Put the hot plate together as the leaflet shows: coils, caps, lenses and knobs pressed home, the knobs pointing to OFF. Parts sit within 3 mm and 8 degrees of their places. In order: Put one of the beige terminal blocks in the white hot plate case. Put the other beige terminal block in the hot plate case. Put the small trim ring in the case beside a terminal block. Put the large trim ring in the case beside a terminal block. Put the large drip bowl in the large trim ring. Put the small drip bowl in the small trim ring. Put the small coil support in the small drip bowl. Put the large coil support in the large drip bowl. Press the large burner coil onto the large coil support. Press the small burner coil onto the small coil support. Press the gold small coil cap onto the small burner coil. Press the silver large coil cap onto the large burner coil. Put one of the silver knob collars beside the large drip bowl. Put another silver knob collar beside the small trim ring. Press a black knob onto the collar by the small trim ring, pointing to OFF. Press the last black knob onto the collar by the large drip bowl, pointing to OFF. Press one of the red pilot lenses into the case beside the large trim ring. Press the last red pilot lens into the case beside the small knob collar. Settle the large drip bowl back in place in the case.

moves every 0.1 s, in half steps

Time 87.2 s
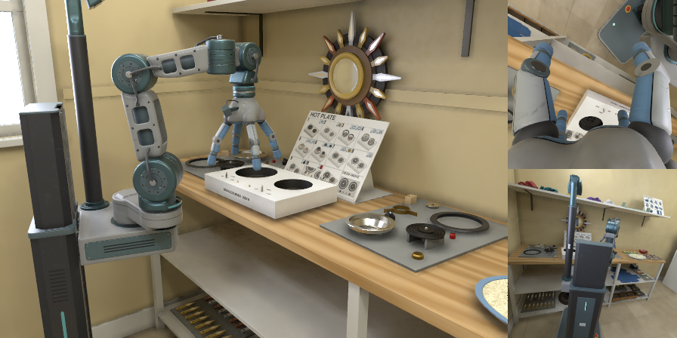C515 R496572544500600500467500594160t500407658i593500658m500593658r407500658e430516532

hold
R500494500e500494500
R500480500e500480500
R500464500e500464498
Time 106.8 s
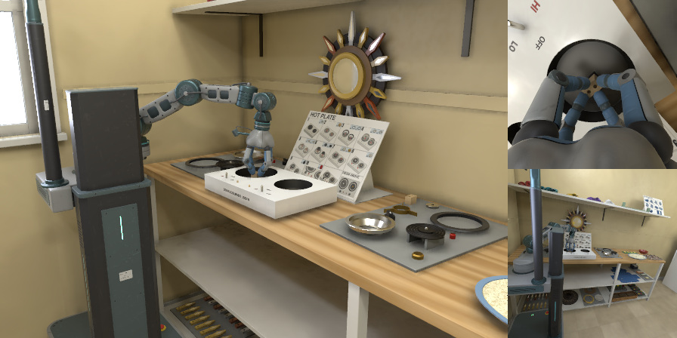C515 R504613661487599499580511559016t500482655i523500657m500517654r477500656e443540678

R500500500500500500500i477498488r523498488
Ri477498488r523498488
Ri476498487r523498487
Ri476498487r523498487
Ri476498487r523498487
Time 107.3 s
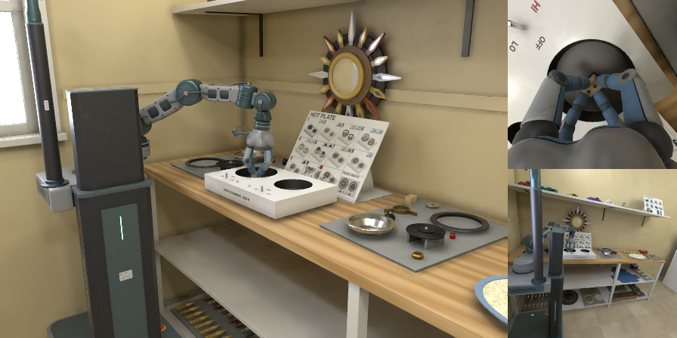C515 R504613661487599499580511559016t500482655i524500657m500517654r477500657e443540678

Ri476497487r523497487
Ri476497487r524497487
R500500500500500492500i476497487r524497487
R498498498502500478500i476497487r523497487e454472509
R496498500502500476500i477497487m500494497r524497487
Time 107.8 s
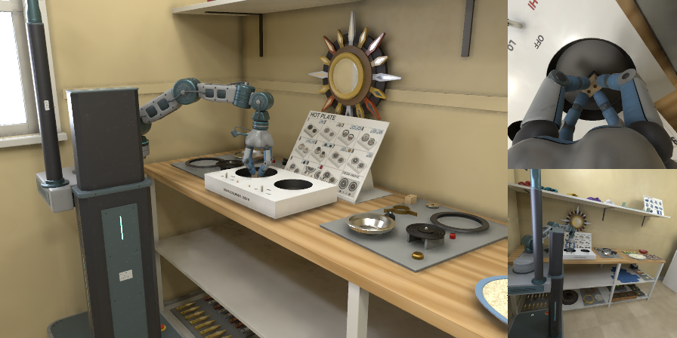C515 R504613661494600499580505559016t500482655i524500657m500517654r477500657e439538679

Ri476497486r524497486
Ri476497486r524497486
Ri476497486r524497486
R500498500i476497487r524497487
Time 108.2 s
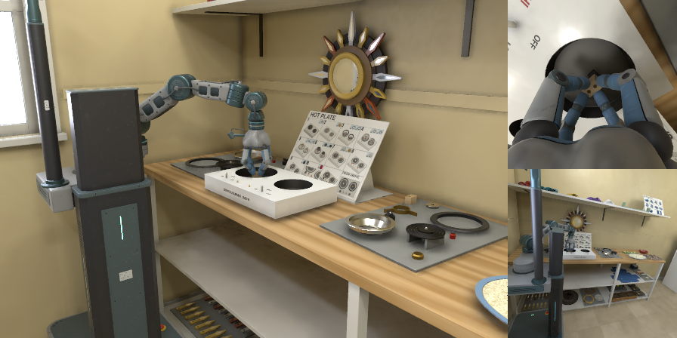C515 R504613661500600500580501559016t500482655i523500656m500517654r477500656e435536679

Ri476497487r524497487
Ri476497487r524497487
R500500498502500494500i476497487r524497487
R498500498502500488500i476497486r524497486
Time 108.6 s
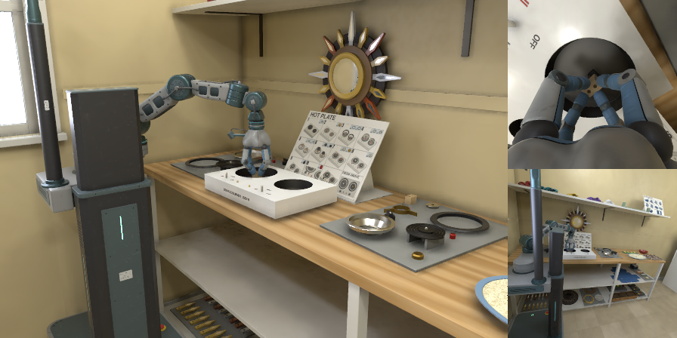C515 R504613661501600500580499559016t500482655i523500656m500517654r477500657e435535679

R496502498502500484500i476497486r524497486
R498502500502500482500i476497487r524497486
R498504500500500486500i476497487r524497486
R500506500i476497487r524497486
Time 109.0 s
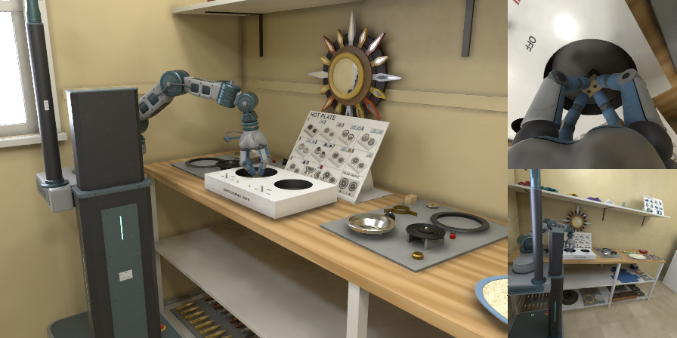C515 R504613661512599501580490559016t500482655i523500656m500517654r477500657e429532680

R502510500500500498500i476497487r524497486
R502512500i476497487m500494498r524497486
R498514500i477497487r525497486
R496512502i477497487r525497486
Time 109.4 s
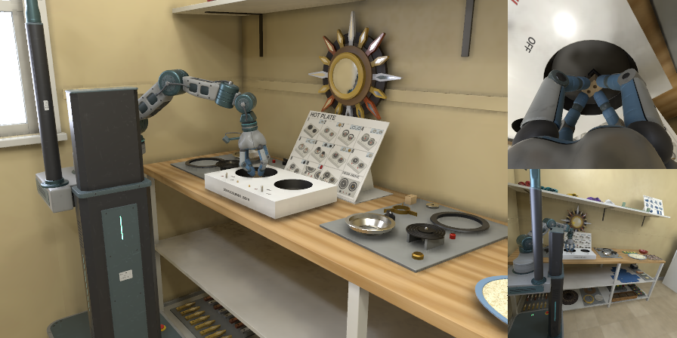C515 R503614661513599501580488559016t500482655i523500656m500517654r476500657e428531680

R492512502i477497487r524497486
R502500500i477497488r524497486
Ri477497488r525497486
Ri477497487r525497485
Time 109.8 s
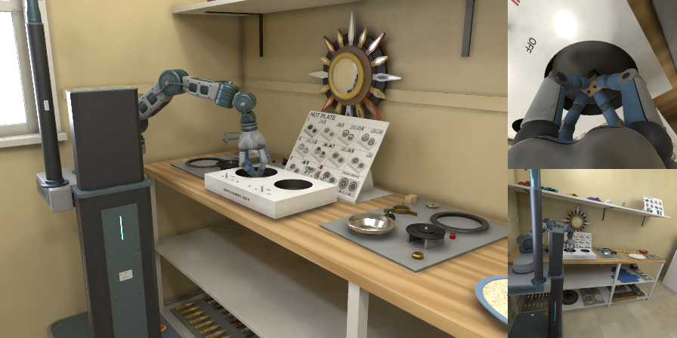C515 R503614661513599501580489559016t500482655i523500656m500517655r476500657e428531680

R502502500i477497487r525497485
Ri477497487r525497485
Ri477497488r525497486
R502500500498500506500i477497488r525497486
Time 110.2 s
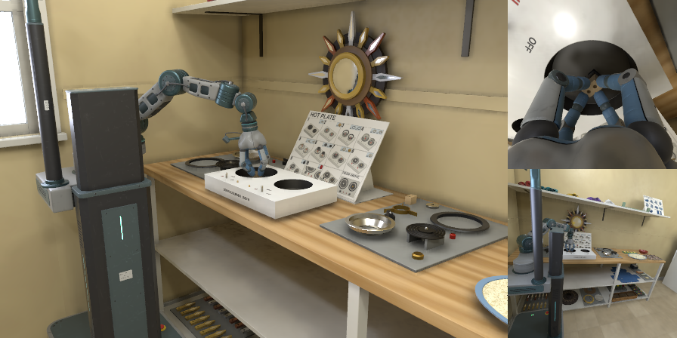C515 R503614661513599501580489559016t500482655i523500656m500517655r476500656e428531680

R504498500498500520500i477497488r525497486
R504496500498500524500i477497487r525497485
R502496500498500514500i477497487r525497485
Ri477497487r525497485
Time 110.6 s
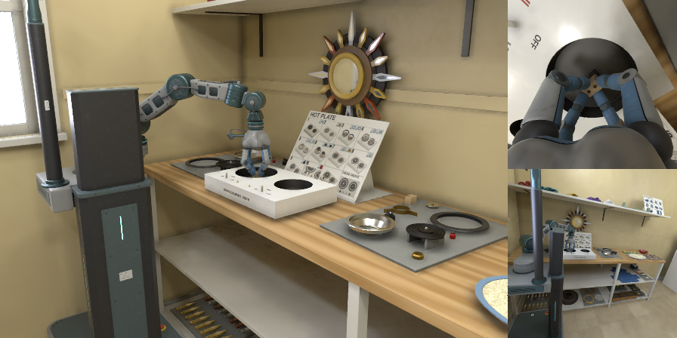C515 R504613661501600500580499559016t500482655i523500656m500517655r476500656e434535679

Ri477497487r525497485
Ri477497487r525497485
Rt500505498i477497487r525497485
R500498500506500498500i477497487r525497485
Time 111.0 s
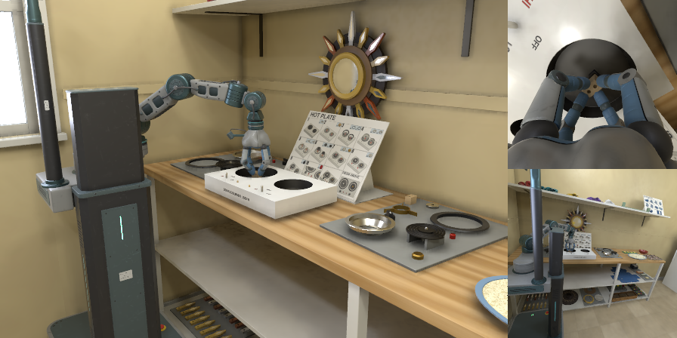C515 R504613661501600500580500559016t500482655i523500656m500517655r476500656e434535679

R500496498512500496500i477497487r525497485
R500494496514500494500i477497487r525497485
R498494498514498494500i477497487r525497485
R498500500i477497487r525497485
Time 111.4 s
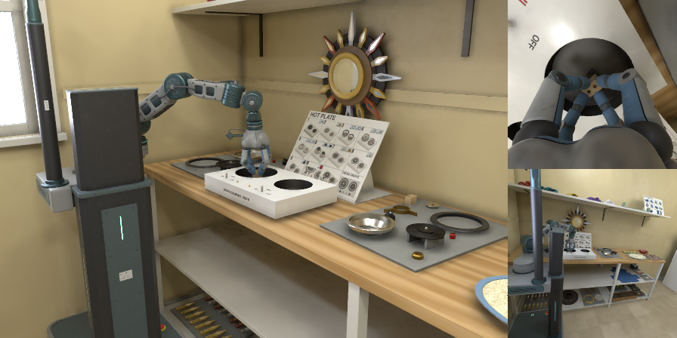C515 R504612661504600508580492560016t500482655i523500656m500517655r476500656e433534674

R498506498504500498500i477497487r525497485
R500508502i477497487r525497485
R500506500i477497487r525497485
R500504496i477497487r525497485
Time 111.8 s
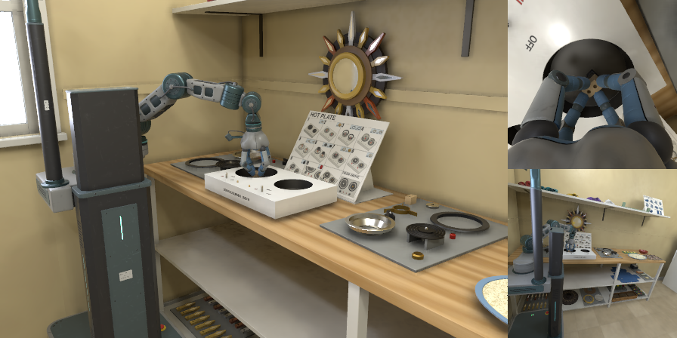C515 R504613661505599510580490559016t500482655i523500656m500517655r477500656e433534674

R498504492i477497487r525497486
R498504488i477497488r525497486
R498504488i477497488r525497486
R500506494496500502500i477497487r525497485
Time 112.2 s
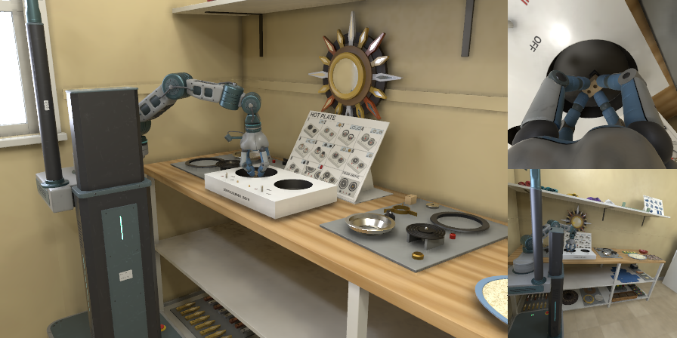C515 R503613660505599510580490560016t500482655i523500656m500517655r477500656e433534673

R502510500490500504500i477497487r525497485
R506512504486500506500i476497487r525497485
R506512508484502508500i476497487r524497486
R506512508i476497487r523497487
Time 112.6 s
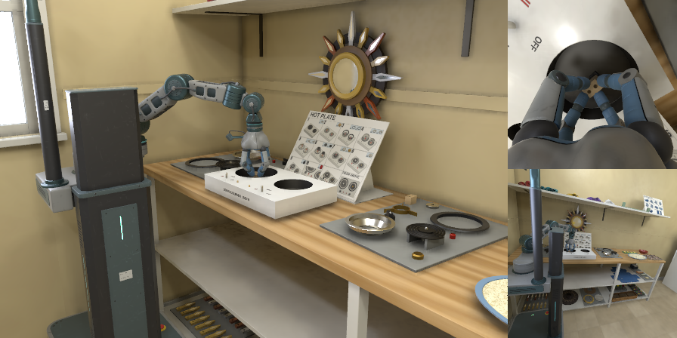C515 R503614660501600502580498560016t500482655i524500656m500517655r478500655e434536678

R500502498506498498500i476497487r523497487
Ri476497487r524497487
Ri476497487r524497487
Ri476497487r524497487
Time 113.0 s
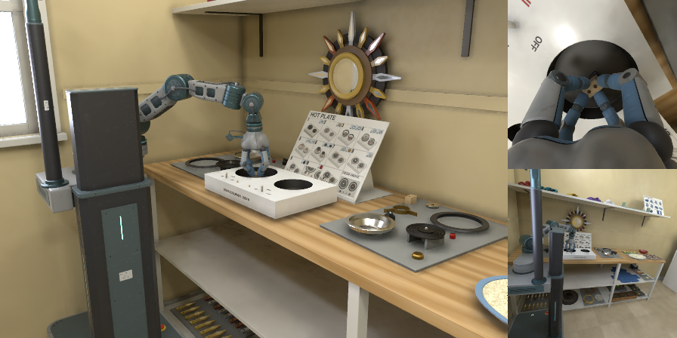C515 R503614660502600505580495560016t500482655i524500656m500517655r477500656e434535676

Ri476497487r524497487
Ri476497487r524497487
R502498498496500502500i476497487r524497487
R502490498492500504500i476497487r524497487
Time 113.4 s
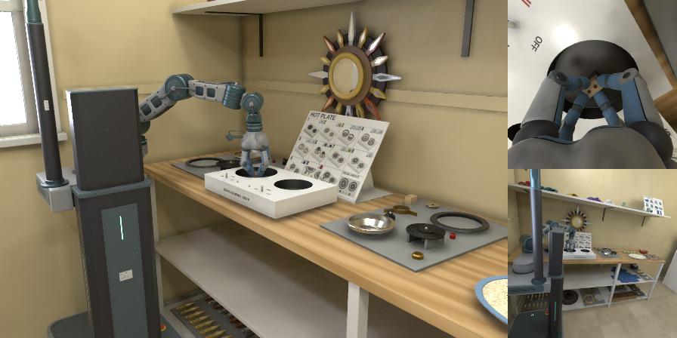C515 R503614660502600504580496560016t500482655i524500656m500517655r477500656e434536677

R502484500490500504500i476497487r524497486
Ri476497487m501493497r524497486
Ri475497487m501493497r524497487
Ri475497487m501493497r524497487
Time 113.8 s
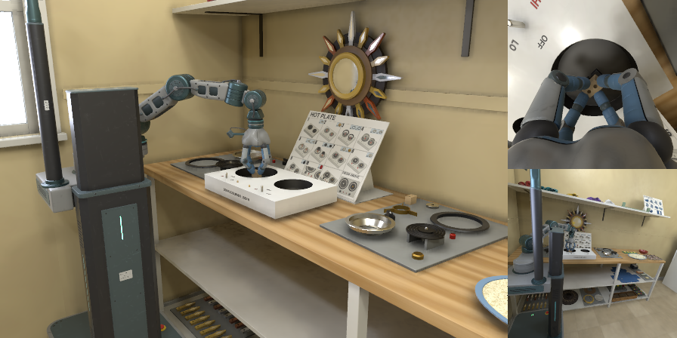C515 R504612660500600500580500560016t500482655i524500656m500518655r477500656e435536679

Ri476497487m501493497r524497486
Ri476497487m501493497r524497486
Ri476497487m501493497r524497486
Ri476497487m501493497r524497486
R500502500i476497487m501493497r524497486
R500506500i476497487m501493497r524497487
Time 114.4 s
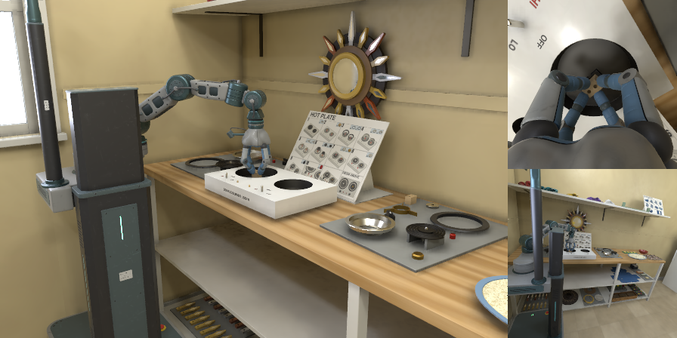C515 R504612660500600500580500560016t500482655i524500656m500518655r477500656e435536679

R500508500i476497487m501493497r524497487
R498506500i476497487m501493497r524497487
R498506500i476497487m501493497r524497487
R500506500i476497487m501493497r524497487
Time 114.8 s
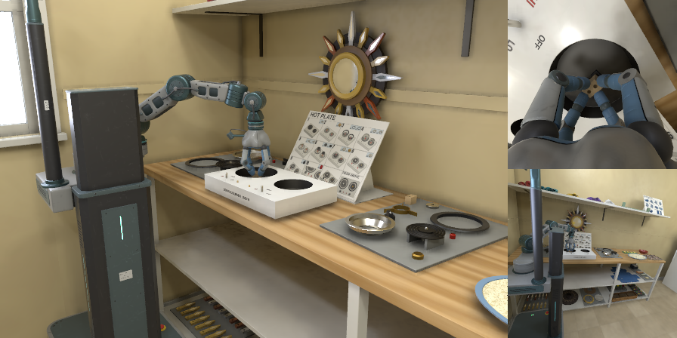C515 R504613660500600500580500560016t500482655i524500656m500518655r477500656e435536679

R500508500i476497487m501493497r524497487
Ri476497487m501493497r524497487
Ri476497487m501493497r524497487
R500504498i476497487m501493497r524497487
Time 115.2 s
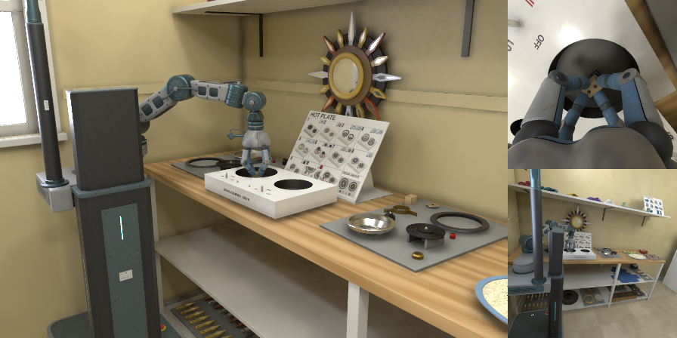C515 R504613660500600499580500560017t500482655i524500656m500518655r477500656e435536679

R500502498i476497487m501493497r524497487
Ri476497487m501493497r524497487
R500500498i476497487m501493496r524497487
Ri476497487m501493496r524497487
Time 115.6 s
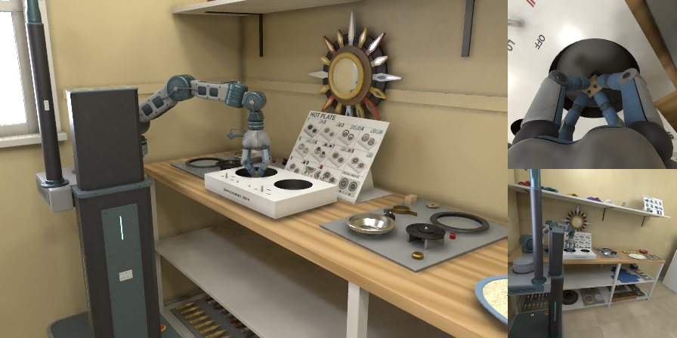C515 R504613660500600500580500560016t500482655i524500656m500518655r477500656e435536679

R498500498i476497487m501493497r524497487
R496498502i476497487m501493497r524497487
R498500504i476497487m501493497r524497487
R500502504i476497487m501493497r524497487
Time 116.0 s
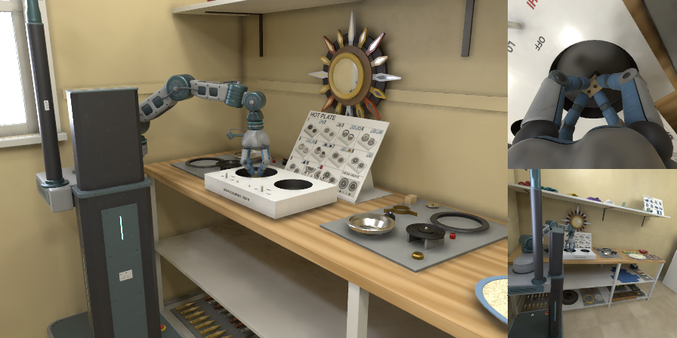C515 R503613660500600500580500560017t500482655i524500656m500518655r477500656e435536679

R502504502i476497487m501493497r524497487
R500506500i476497487m501493497r524497487
R500506500i476497487m502493496r524497487
Ri476497487m502493496r523497487
R502504500i476497487m502493496r523497487
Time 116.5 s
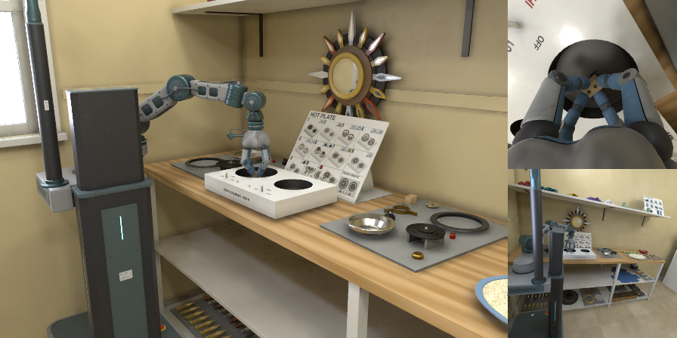C515 R503613661500600500580500560017t500482655i524500656m500518655r477500656e435536679

R504502500i476497487m502493497r523497487
R502502500i476497487m502493497r523497487
R502500502i476497487m502493497r523497487
R502500500500500500500i476497487m502493497r523497487
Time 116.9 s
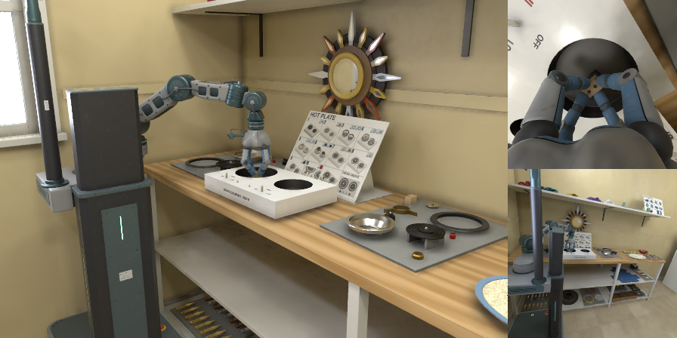C515 R504613661500600500580500560017t500482655i524500656m500518655r477500656e435536679

Ri476497487m502493497r523497487
R502504498i476497487m502493497r523497487
Ri476497487m502493496r523497487
R498506500i476497487m502493496r523497487
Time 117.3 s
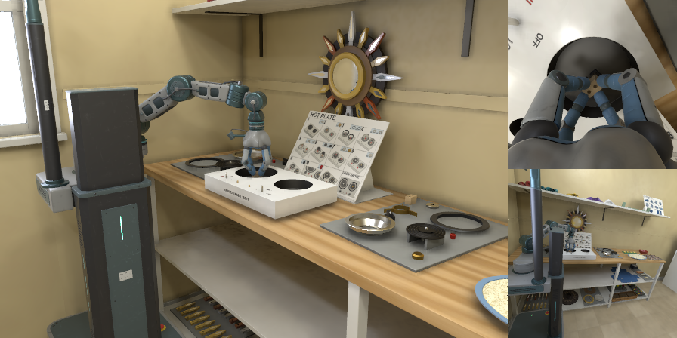C515 R504613661500600499580500560017t500482655i524500656m500518655r477500656e435537679

Ri476497487m502493496r523497487
R500502498i476497487m502493497r523497487
R500500496i476497487m502493497r523497488
R500502498i476497487m502493497r523497488
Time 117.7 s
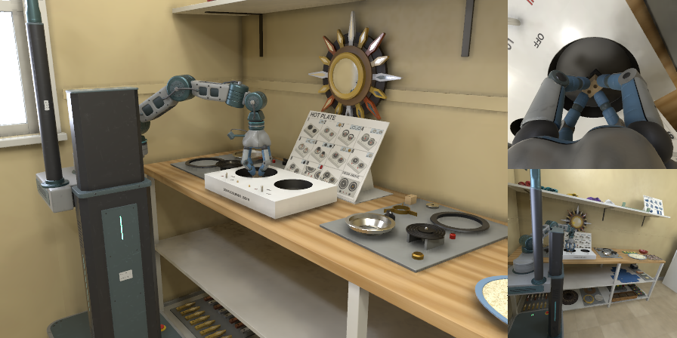C515 R504613660500600499580500560017t500482655i524500656m500518655r477500656e435536679

R498506500i476497487m502493497r523497488
Ri476497487m502493497r523497487
R500506500i476497487m502493497r523497488
R500508498i476497487m502493497r523497488
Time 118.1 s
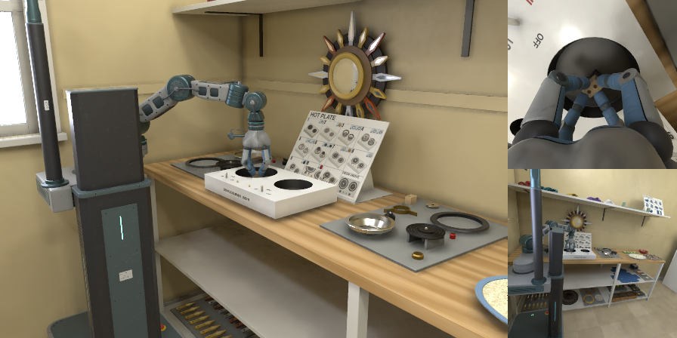C515 R504613660500600499580500560017t500482655i524500656m500518655r477500656e435536679

R498504496i476497487m502493497r523497488
Ri476497487m502493497r523497488
R498504500i476497487m502493497r523497488
Ri476497487m502493497r523497488
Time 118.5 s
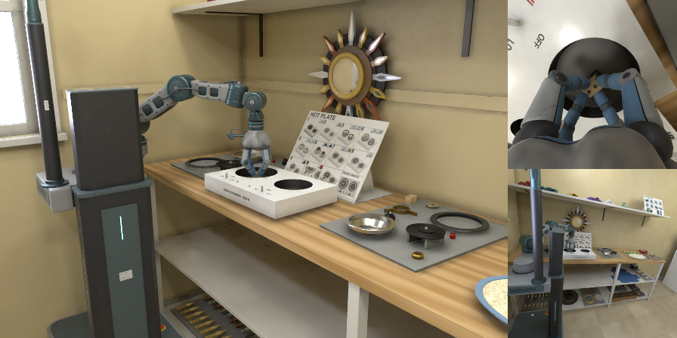C515 R504613660500600499580500560017t500482655i524500656m500518655r477500656e435536679

R500506500i476497487m502493497r523497488
Ri476497487m502493497r523497488
R498506498i476497487m502493497r523497488
R496504496i476497487m502493497r523497488
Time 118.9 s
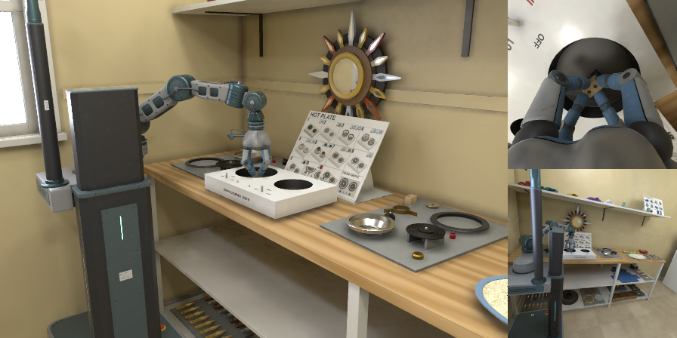C515 R504613660500600499580500560017t500482655i524500656m500518655r477500656e435536679

Ri476497487m502493496r523497488
R496502496i476497487m502493496r523497488
R494500500i476497487m503493497r523497488
R496502500i476497487m503493497r523497488
